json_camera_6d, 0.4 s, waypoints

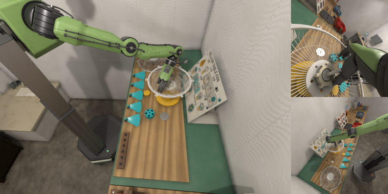R 112 -74 954, -18 58 79, -41 69 -60, 82, tips 11 0 125, 23 97 126, 6 98 125, -10 40 66. Base. Camera 887, -7 -61 -79
{"arm": {"position": [0.112, -0.074, 0.954], "rotation": [0.895, 0.430, -0.118, -0.409, 0.688, -0.600], "gripper": 0.082, "thumb": [0.011, 0.000, 0.125], "index": [0.023, 0.097, 0.126], "middle": [0.006, 0.098, 0.125], "ring": [-0.010, 0.040, 0.066]}, "base": [0.000, 0.000, 0.000]}

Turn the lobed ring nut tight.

{"arm": {"position": [0.145, -0.080, 0.959], "rotation": [0.894, 0.318, -0.316, -0.445, 0.715, -0.539], "gripper": 0.088, "thumb": [0.017, -0.006, 0.124], "index": [0.024, 0.098, 0.126], "middle": [0.006, 0.097, 0.125], "ring": [-0.010, 0.040, 0.065]}, "base": [0.000, 0.000, 0.001]}
